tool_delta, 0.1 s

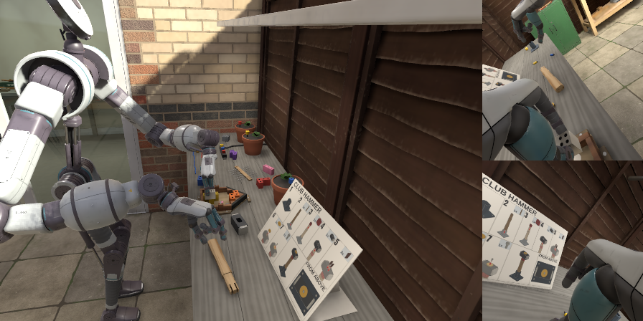R -83 622 739, 42 88 -20, 83 -46 -30, 36, tips 22 19 153, 22 96 155, 8 54 93. L -147 700 1161, 1 100 -2, -19 2 98, 9, tips 21 -37 153, 24 -77 155, 9 -55 79. Base. Camera 1571, 1 42 91, 100 -2 0

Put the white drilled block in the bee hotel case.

R500500500500500500501t500500500m500500500 L505495512500500501491t501488497i502511497m500500500 B500500500
